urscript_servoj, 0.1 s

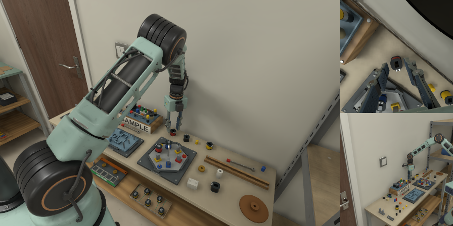R joints -8 50 25 86 -25 50 -35, 544 236 888, 0 0 -100, 97 -24 0, 42. Torso joints 388. Base. Camera 58 -297 1467, 54 63 -56, 78 -62 6
servoj([-0.1436, 0.8690, 0.4313, 1.5005, -0.4277, 0.8680, -0.6128])
rq_move(178)
set_torso([0.388])
set_base([0.000, 0.000, 0.0000])

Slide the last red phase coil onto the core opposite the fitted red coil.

servoj([-0.1534, 0.8851, 0.4196, 1.5077, -0.4429, 0.8398, -0.6070])
